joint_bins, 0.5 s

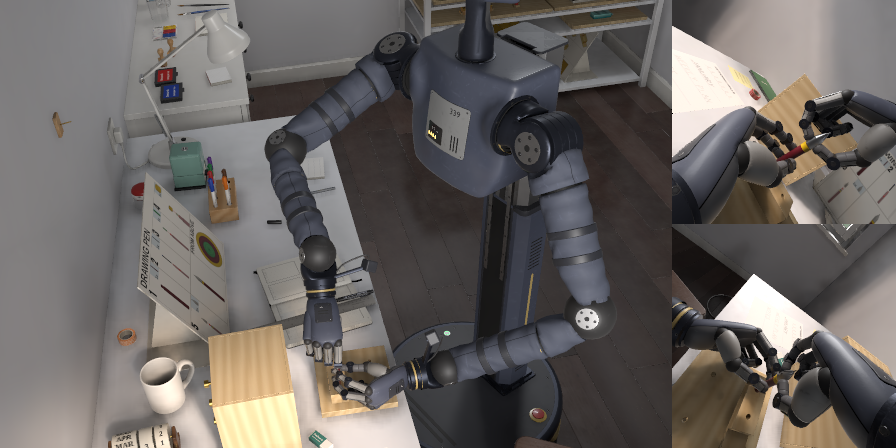R joints 67 8 -93 80 55 -41 21, 523 143 121, 3 5 -100, 51 86 6, 1, tips 17 34 107, 20 57 108, 6 44 69, -10 41 63, -22 40 57. L joints 10 41 -57 86 73 36 58, 519 150 88, 53 -85 0, -85 -53 0, 6, tips 15 -34 124, 26 -55 125, 2 -55 125, -10 -42 57, -20 -38 54. Torso joints 736. Base. Camera 1016 1018 1268, -40 -67 -62, -83 55 -6

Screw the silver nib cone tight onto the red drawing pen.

128 128 128 128 128 128 128 16 126 121 131 127 137 131 128 128 128 128 128 128 128 128 128 128 128 128 128 128 128 128 0 128 128 128 128 128 128 128 128 128 128 128 128 128 128 128 128 128 128 128
